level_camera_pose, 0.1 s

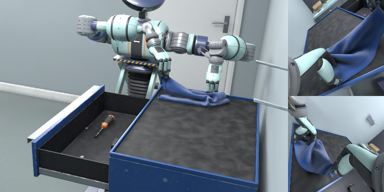R 121 522 1528, 11 99 -9, 45 -13 -88, 0, tips 16 37 123, 17 54 124, 7 45 62, -10 43 55. L 330 597 1540, 5 98 19, 20 -19 96, 23, tips 15 -20 124, 15 -73 125, 6 -43 74, -10 -40 66. Camera 779, 2 38 93, 100 -6 0
R530630632511599491545487412000t500500500i500500500m500500500r500500500 L582649635505598519520481596023t500500500i500500500m500500500r500500500

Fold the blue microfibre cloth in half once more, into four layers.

Rt502517494i503484493m500499501 L583650636503600509520491597025i500497500m499500500r500499499
